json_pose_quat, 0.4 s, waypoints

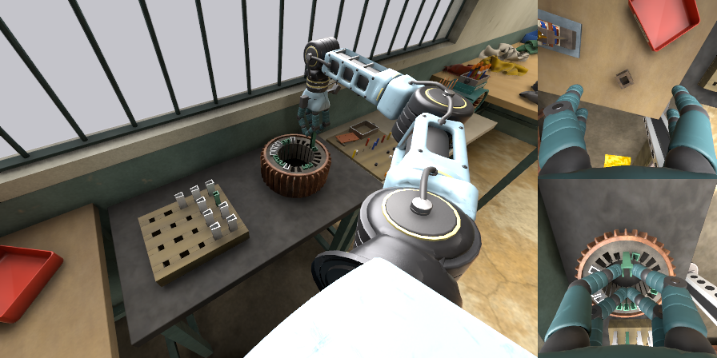R 402 -606 178, -3 0 -100, -97 26 3, 9, tips 19 -13 130, 19 12 131, -19 5 131, -19 -6 130. L 511 294 287, 0 0 -100, 0 -100 0, 112, tips 19 66 131, 19 -66 131, -19 -66 131, -19 66 131. Base. Head -49 46. Camera 106 -61 587, 45 -52 -72, -75 -66 0
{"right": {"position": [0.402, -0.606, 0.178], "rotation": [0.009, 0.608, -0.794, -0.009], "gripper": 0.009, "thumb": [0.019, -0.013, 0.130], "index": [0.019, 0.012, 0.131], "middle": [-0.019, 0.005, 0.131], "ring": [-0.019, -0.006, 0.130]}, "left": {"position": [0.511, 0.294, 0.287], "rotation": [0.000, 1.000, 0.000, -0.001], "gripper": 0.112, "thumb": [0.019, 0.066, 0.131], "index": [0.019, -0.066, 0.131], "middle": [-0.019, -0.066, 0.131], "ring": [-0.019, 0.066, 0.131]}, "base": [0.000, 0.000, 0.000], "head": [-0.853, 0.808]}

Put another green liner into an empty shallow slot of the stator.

{"right": {"position": [0.402, -0.607, 0.169], "rotation": [0.009, 0.608, -0.794, -0.010], "gripper": 0.000, "thumb": [0.019, -0.005, 0.127], "index": [0.019, -0.003, 0.124], "middle": [-0.019, -0.007, 0.124], "ring": [-0.019, 0.007, 0.124]}, "left": {"position": [0.510, 0.294, 0.287]}, "head": [-0.851, 0.807]}
